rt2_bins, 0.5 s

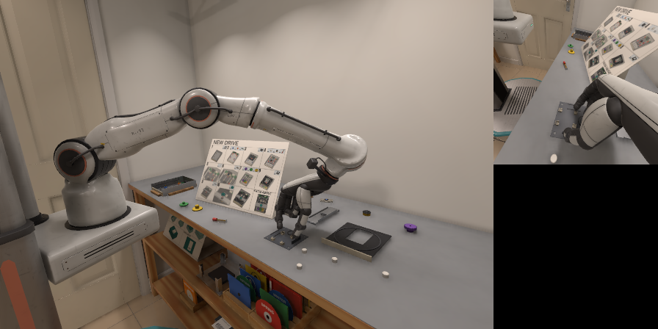R 390 -454 38, -35 13 -93, 43 90 -3, 32, tips 21 30 177, 21 103 178, 9 62 106, -14 57 94, -30 55 85. Base. Camera -264 -755 419, 81 54 -23, 54 -84 -7

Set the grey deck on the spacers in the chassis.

0 128 128 121 128 128 128 196 128 128 128 128 128 128 128 128 128 128 128 128 128 128 128 128 128 128
